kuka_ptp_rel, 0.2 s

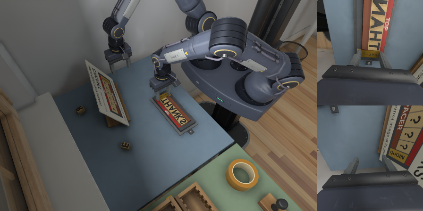R joints 14 24 -8 107 -23 44 93, 412 -360 103, 0 0 -100, 99 -14 0, 70. L joints -38 66 18 92 -44 52 -13, 335 -149 36, 1 7 -100, 99 -13 0, 50. Torso joints 503. Base. Camera 790 314 849, -40 -43 -81, -74 67 1

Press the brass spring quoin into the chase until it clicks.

L: PTP_REL {A1 -0.12, A2 -0.05, A3 -0.06, A4 0.12, A5 -0.02, A6 0.02, A7 0.15}
L: GRIP(65.5)
